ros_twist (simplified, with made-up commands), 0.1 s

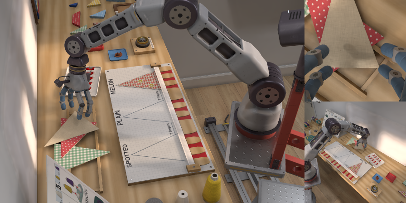R 967 166 64, 5 31 -95, 86 -50 -12, 75, tips 18 -46 147, 18 45 147, -18 45 147, -18 -45 147. Base. Camera 451 1183 1074, 16 -73 -66, -97 -22 1

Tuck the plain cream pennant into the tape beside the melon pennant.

twist: {linear: {x: 0.023, y: 0.031, z: -0.016}, angular: {x: 0.00, y: 0.00, z: 0.00}}
gripper: {position: 0.076}
thumb: {thumb_x: 0.000, thumb_y: 0.000, thumb_z: 0.000}
index: {index_x: 0.000, index_y: 0.000, index_z: 0.000}
middle: {middle_x: 0.000, middle_y: 0.000, middle_z: 0.000}
ring: {ring_x: 0.000, ring_y: 0.000, ring_z: 0.000}
cmd_vel: {linear: {x: 0.000, y: 0.000}, angular: {z: 0.00}}
